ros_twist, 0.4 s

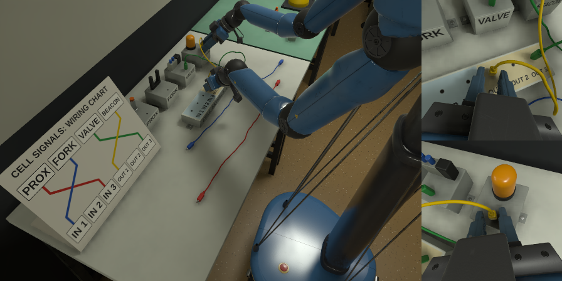R 674 -391 83, 64 31 -71, 44 -90 0, 26. L 558 -175 66, 56 -37 -74, -56 -83 0, 26. Base. Camera 182 736 886, 25 -60 -76, -93 -37 -1

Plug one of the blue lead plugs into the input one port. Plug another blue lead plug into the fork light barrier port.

right_twist: {linear: {x: -0.020, y: -0.011, z: 0.027}, angular: {x: 0.00, y: 0.00, z: 0.00}}
right_gripper: {position: 0.026}
left_twist: {linear: {x: -0.018, y: 0.011, z: 0.026}, angular: {x: 0.00, y: 0.00, z: 0.00}}
left_gripper: {position: 0.026}
cmd_vel: {linear: {x: 0.000, y: 0.000}, angular: {z: 0.000}}
